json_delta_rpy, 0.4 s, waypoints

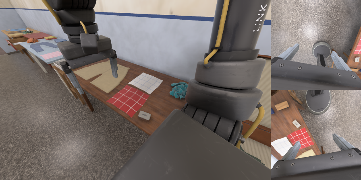R 365 -131 542, 0 0 -100, 0 100 0, 110. L 539 292 521, 0 0 -100, 0 -100 0, 110. Base. Head -43 43. Camera 112 -56 722, 53 -50 -68, -68 -73 0

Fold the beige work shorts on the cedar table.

{"right": {"position": {"x": -1.4, "y": 0.1, "z": 0.5}, "rotation": {"roll": 0.0, "pitch": -0.1, "yaw": 0.0}}, "left": {"position": {"x": -1.2, "y": 0.1, "z": 0.4}, "rotation": {"roll": 0.0, "pitch": -0.1, "yaw": 0.0}}, "base": {"forward": 71.8, "left": -0.1, "turn_left": -0.1}, "head": {"pan": 0.2, "tilt": 0.0}}
